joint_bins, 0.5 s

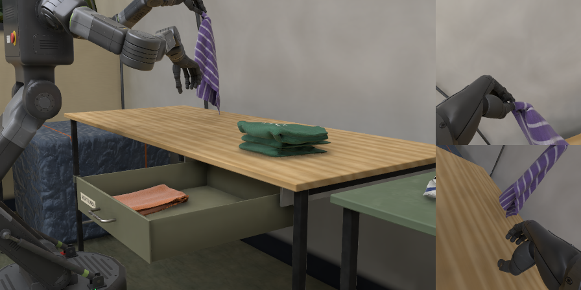R joints 43 60 -48 121 53 -55 23, 457 -194 946, 14 9 -99, 83 52 17, 50, tips 15 14 124, 21 79 125, 4 80 125, -13 80 121, -28 82 109. L joints 83 9 -62 88 0 -81 63, 649 -8 1240, 74 4 -67, -67 -3 -74, 0, tips 15 -40 125, 22 -52 126, 4 -44 124, -13 -47 122, -28 -49 109. Torso joints 322. Base. Camera -439 -1795 1062, 54 83 -18, 84 -55 0

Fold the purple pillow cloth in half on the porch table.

118 139 128 127 134 145 118 132 128 128 128 128 128 128 128 128 128 128 128 128 128 128 128 136 96 116 84 116 127 144 0 128 128 128 128 128 128 128 128 128 128 128 128 128 128 128 128 128 128 128
